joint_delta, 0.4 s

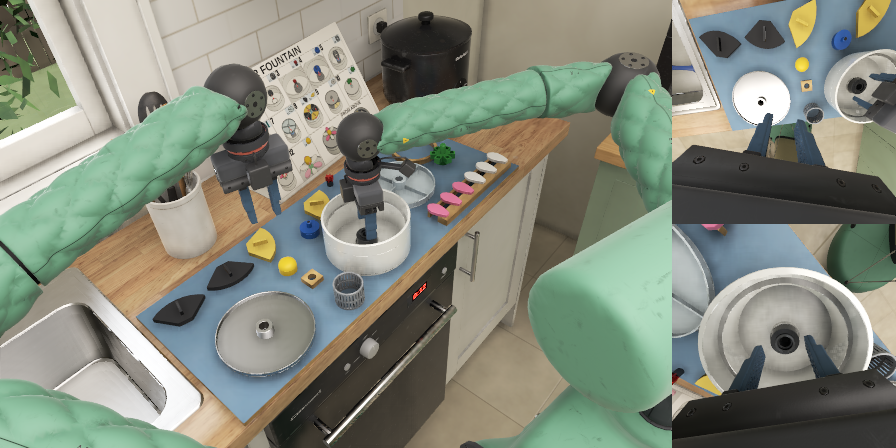R joints 101 31 -93 111 -80 89 3, 676 3 73, 1 0 -100, -98 21 0, 56. L joints 124 52 -99 118 117 -96 66, 617 214 246, -1 0 -100, 0 -100 0, 31. Torso joints 553. Camera -57 337 799, 70 -26 -67, -42 -90 -10

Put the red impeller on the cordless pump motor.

R523550538469533556166500 L443407482415453549493500
